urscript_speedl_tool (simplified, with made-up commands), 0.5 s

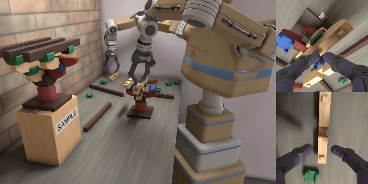R -176 423 1449, 0 100 0, 96 0 -27, 27, tips 0 -22 145, 0 22 146. L 4 301 882, -13 97 22, -86 0 -52, 4, tips 0 10 146, 0 -10 147. Base. Camera 487, 0 37 93, 100 -1 0

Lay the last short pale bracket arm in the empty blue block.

right: speedl(in_tool([-0.003, 0.002, 0.001, 0.00, 0.00, 0.00]), a=5)
right: rq_move(200)
right: set_thumb([0.000, 0.000, 0.000])
right: set_index([0.000, 0.000, 0.000])
left: speedl(in_tool([0.002, 0.001, 0.000, 0.00, 0.00, 0.00]), a=5)
left: rq_move(247)
left: set_thumb([0.000, 0.000, 0.000])
left: set_index([0.000, 0.000, 0.000])
set_base([0.000, 0.000, 0.000])
